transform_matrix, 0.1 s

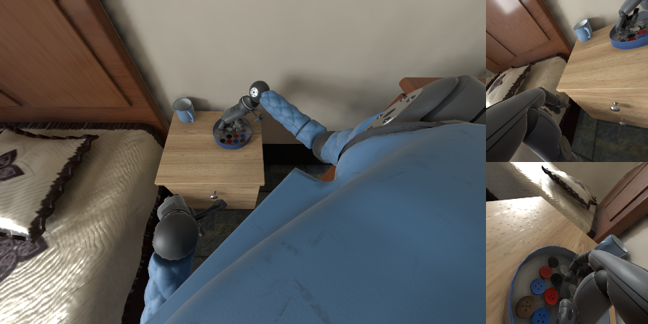R 562 -363 12, 0 -1 -100, 71 71 0, 16, tips 17 24 107, 26 69 109, 6 44 75, -13 40 67. L 366 -13 97, -10 0 -100, -100 0 10, 96, tips 17 13 122, 29 -106 123, 6 -107 125, -18 -107 121. Camera 181 -48 605, 35 -35 -87, -70 -71 0
right matrix: -0.707 0.707 0.000 0.562 0.707 0.707 -0.005 -0.363 -0.004 -0.004 -1.000 0.012; gripper: 0.016; thumb: 0.017 0.024 0.107; index: 0.026 0.069 0.109; middle: 0.006 0.044 0.075; ring: -0.013 0.040 0.067
left matrix: 0.002 -0.995 -0.097 0.366 -1.000 -0.001 -0.001 -0.013 0.001 0.097 -0.995 0.097; gripper: 0.096; thumb: 0.017 0.013 0.122; index: 0.029 -0.106 0.123; middle: 0.006 -0.107 0.125; ring: -0.018 -0.107 0.121

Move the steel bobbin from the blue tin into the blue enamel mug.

right matrix: -0.707 0.708 0.000 0.562 0.708 0.706 -0.006 -0.363 -0.004 -0.004 -1.000 0.009; gripper: 0.017; thumb: 0.017 0.023 0.107; middle: 0.006 0.043 0.075; ring: -0.013 0.041 0.067
left matrix: 0.002 -0.995 -0.098 0.366 -1.000 -0.001 -0.001 -0.013 0.001 0.098 -0.995 0.096
